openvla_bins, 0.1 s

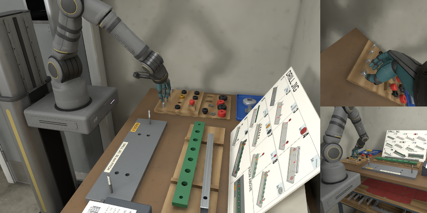R 16 -39 1058, 3 88 48, 46 -44 77, 22, tips 12 22 104, 20 56 105, 5 56 105. Base. Camera 534, -4 -88 -48

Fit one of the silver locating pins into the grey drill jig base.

128 132 130 128 128 128 70 128 128 128 128 128 128 128 128 128 128 128 128
